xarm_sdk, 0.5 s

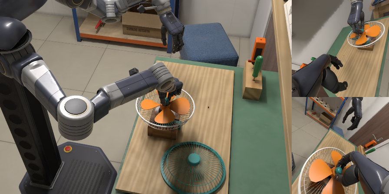R 512 -17 170, 0 -1 -100, 17 99 -1, 17, tips 14 30 124, 24 62 126, 6 63 125, -10 41 57, -22 41 52. L 481 258 217, 0 0 -100, -81 58 0, 48, tips 15 -15 124, 23 -78 126, 6 -78 126, -10 -40 66, -21 -40 59. Base. Camera 642 -917 1052, -16 70 -69, 98 22 0
right.set_servo_cartesian([512.2, -16.8, 169.6, -179.6, 0.2, 170.2])
right.set_gripper_position(150)
right.move_thumb(14.4, 30.4, 124.2)
right.move_index(24.5, 61.8, 125.6)
right.move_middle(6.2, 62.9, 125.0)
right.move_ring(-9.7, 40.6, 57.4)
right.move_little(-21.6, 40.9, 52.2)
left.set_servo_cartesian([480.6, 258.3, 217.2, -179.8, -0.2, -125.7])
left.set_gripper_position(428)
left.move_thumb(14.5, -14.9, 124.3)
left.move_index(23.5, -78.4, 125.8)
left.move_middle(5.9, -78.2, 125.5)
left.move_ring(-9.7, -40.1, 66.0)
left.move_little(-21.5, -39.6, 59.2)
base.move(0.0, 0.0, 0.0)

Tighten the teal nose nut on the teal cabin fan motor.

right.set_servo_cartesian([512.1, -16.8, 169.6, -179.5, 0.3, 132.7])
right.set_gripper_position(20)
right.move_thumb(16.6, 43.5, 120.1)
right.move_index(22.4, 54.8, 123.4)
right.move_middle(6.3, 56.9, 123.1)
right.move_ring(-10.2, 42.0, 55.9)
right.move_little(-21.6, 42.0, 50.9)
left.set_servo_cartesian([480.9, 259.0, 217.0, -179.8, -0.2, -125.7])
left.move_thumb(14.6, -14.8, 124.3)
left.move_index(23.5, -79.0, 125.8)
left.move_middle(5.8, -78.5, 125.4)
left.move_ring(-9.8, -40.2, 65.8)
left.move_little(-21.2, -39.5, 59.2)
base.move(-0.2, -0.1, 0.0)
